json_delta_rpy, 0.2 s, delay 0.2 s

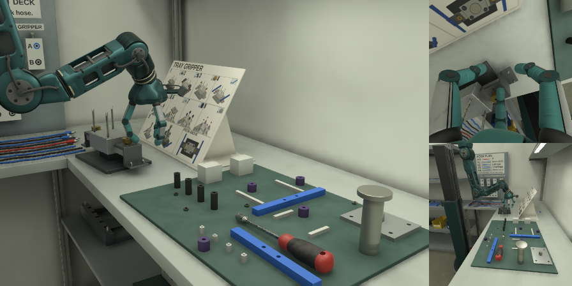R 436 -80 92, 0 0 -100, -93 -36 0, 58, tips 0 -38 152, 33 19 152, -31 18 152. Base. Camera -259 -924 361, 72 64 -26, 66 -75 0

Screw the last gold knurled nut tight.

{"arm": {"position": {"x": -7.4, "y": 5.9, "z": 0.2}, "grip": 0.41, "middle": {"middle_x": -2.2, "middle_y": 1.1, "middle_z": 0.3}}}
